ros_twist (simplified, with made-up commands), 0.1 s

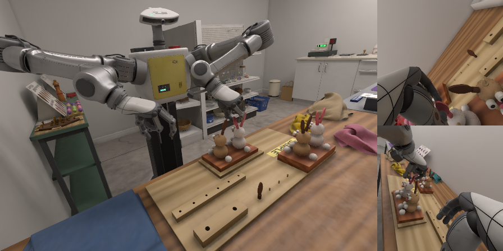R 535 -268 205, 0 26 -97, 70 69 18, 67, tips 12 9 134, 26 92 135, 7 92 135, -11 44 71. L 575 34 169, 9 35 -93, -99 -5 -11, 6, tips 17 -34 122, 18 -67 124, 7 -46 74, -11 -45 67. Base. Camera 1024 -452 441, -79 47 -39, 55 83 -9

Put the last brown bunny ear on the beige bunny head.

right_twist: {linear: {x: 0.000, y: 0.000, z: 0.000}, angular: {x: 0.00, y: 0.00, z: 0.00}}
right_gripper: {position: 0.067}
right_thumb: {thumb_x: 0.000, thumb_y: 0.000, thumb_z: 0.000}
right_index: {index_x: 0.000, index_y: 0.000, index_z: 0.000}
right_middle: {middle_x: 0.000, middle_y: 0.000, middle_z: 0.000}
right_ring: {ring_x: 0.000, ring_y: 0.000, ring_z: 0.000}
left_twist: {linear: {x: 0.000, y: 0.000, z: 0.000}, angular: {x: 0.00, y: 0.00, z: 0.00}}
left_gripper: {position: 0.007}
left_thumb: {thumb_x: 0.000, thumb_y: 0.000, thumb_z: 0.000}
left_index: {index_x: 0.000, index_y: 0.000, index_z: 0.000}
left_middle: {middle_x: 0.000, middle_y: 0.000, middle_z: 0.000}
left_ring: {ring_x: 0.000, ring_y: 0.003, ring_z: 0.010}
cmd_vel: {linear: {x: 0.000, y: 0.000}, angular: {z: 0.00}}
